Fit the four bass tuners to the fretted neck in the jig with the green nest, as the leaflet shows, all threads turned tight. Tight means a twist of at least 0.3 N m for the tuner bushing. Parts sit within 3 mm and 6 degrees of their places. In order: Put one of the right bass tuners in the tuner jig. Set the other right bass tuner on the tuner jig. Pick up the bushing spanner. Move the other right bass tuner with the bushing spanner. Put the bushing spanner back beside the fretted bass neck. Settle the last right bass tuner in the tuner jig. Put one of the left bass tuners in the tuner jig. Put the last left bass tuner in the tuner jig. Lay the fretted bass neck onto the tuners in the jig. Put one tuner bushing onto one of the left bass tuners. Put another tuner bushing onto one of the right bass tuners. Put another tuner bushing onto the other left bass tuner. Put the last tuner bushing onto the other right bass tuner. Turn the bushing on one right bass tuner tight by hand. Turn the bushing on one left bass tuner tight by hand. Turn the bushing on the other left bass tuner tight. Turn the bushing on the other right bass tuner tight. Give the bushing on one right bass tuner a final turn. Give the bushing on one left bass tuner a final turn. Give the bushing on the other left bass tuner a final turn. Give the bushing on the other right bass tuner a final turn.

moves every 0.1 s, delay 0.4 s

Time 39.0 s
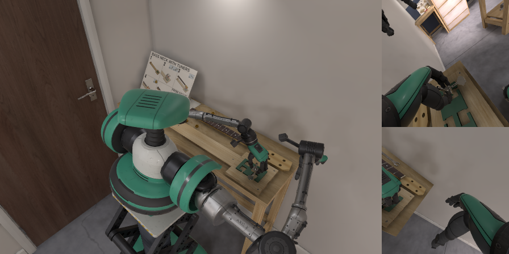C541 R611700414500600500568500573096t515488623i521606624m504606625r487607622l472604602e559679324 L578744449499600500426500568022t514472624i524435625m507435625r490457556l478458550e485699499

hold
L500499500494500500500
L499499500487501501500
L499500501483501502500
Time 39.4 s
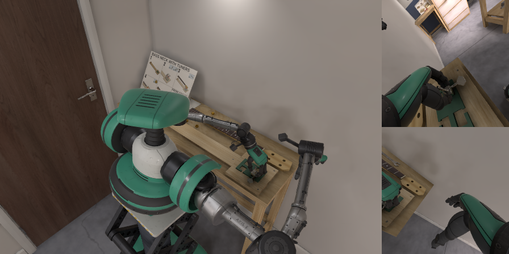C541 R611700414500600500568500573096t515488623i521606624m504606625r487607622l472604602e559679324 L578747449500600500426500568022t514472624i524435625m507435625r490457556l478458550e484700499

L499501501484501502500
L500503500490500502500
L500505500496500501500
L499504504t504473490
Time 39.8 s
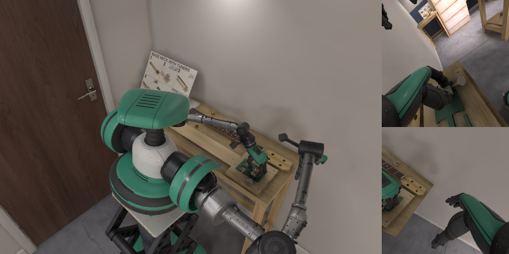C541 R611700414500600500568500573096t515488623i521606624m504606625r487607622l472604602e559679324 L578747449499599486427509568022t514472624i524435625m507435625r490457556l478458550e483704499

L499501509501500500500
L500500507506500500500
L500501503512500500500
L499502499515500500500
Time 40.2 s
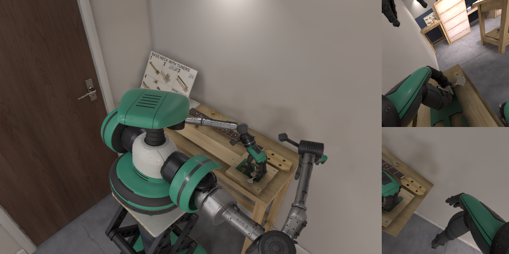C541 R611700414500600500568500573096t515488623i521606624m504606625r487607622l472604602e559679324 L577749449497597476427514567022t514472624i524435625m507435625r490457556l478458550e482707499

L498502497515500501500e508479500
L498503498510499501500e507480501
L499502499
hold
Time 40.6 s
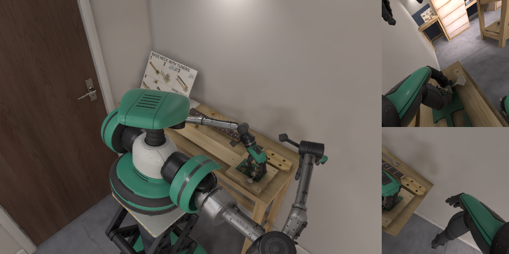C541 R611700414500600500568500573096t515488623i521606624m504606625r487607622l472604602e559679324 L578749449497599488427506568022t514471624i524434626m507433625r490457556l478458550e483704499

hold
hold
Lt504481494i499511497m499512496
Lt501493499i500504499m500504499
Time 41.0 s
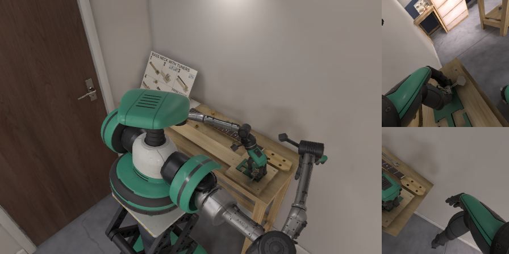C541 R611700414500600500568500573096t515488623i521606624m504606625r487607622l472604602e559679324 L578749449497600497427500568022t514471624i524434626m507434625r490457556l478458550e485699499

Lt500501500i500499500m500499500
Lt500501500i500499500m500499500
Lt500501500i499498500m500498500
Lt500502500i500498500m500498500
Lt500506500i499495500m500495500r500501501l500501501
Lt501508500i500494500m500492500r500501502l501503503
Lt501506500i500496499m499492499r500502506l500501504
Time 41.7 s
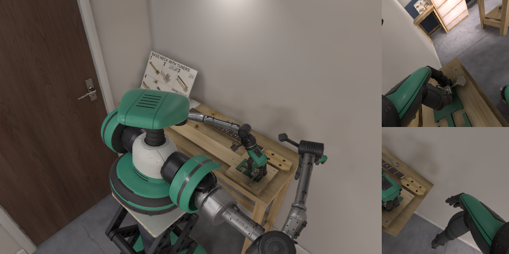C541 R611700414500600500568500573096t515488623i521606624m504606625r487607622l472604602e559680324 L578750449497600497427500568027t514473624i524431626m507431626r490457556l478458550e485699499

Lm499494499r500501504l501502504
L500497500m499498500r500502504l501501505
L500481500m500503500r500501505l501501504
L497464502500499500500l500500503e499480507
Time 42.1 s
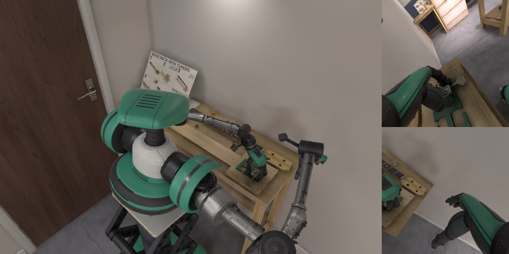C541 R611700414500600500568500573096t515488623i521606624m504606625r487607622l472604602e559679324 L577750449497600497427499568039t514480624i524426626m507424625r490458558l478460553e485699499

L485458512502493498500m500503500r500499503l500500502e485474524
L470465525503485497500r500500502e467475539
L456480538503478497500r500500501e452481546
L449491544501474499500e443486544
